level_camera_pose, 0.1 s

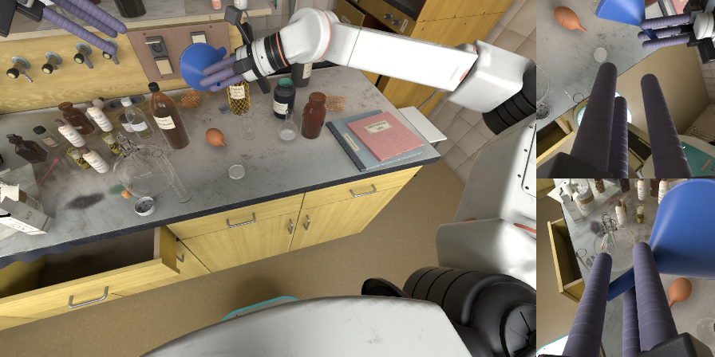R -137 282 476, -91 41 8, -18 -56 81, 26. L -270 166 420, 55 76 34, 82 -58 -3, 30. Camera 628, 0 82 57, 100 0 0
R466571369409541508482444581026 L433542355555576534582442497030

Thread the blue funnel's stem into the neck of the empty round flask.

R468567370408537508479433571020 L436539357558575532579439503030
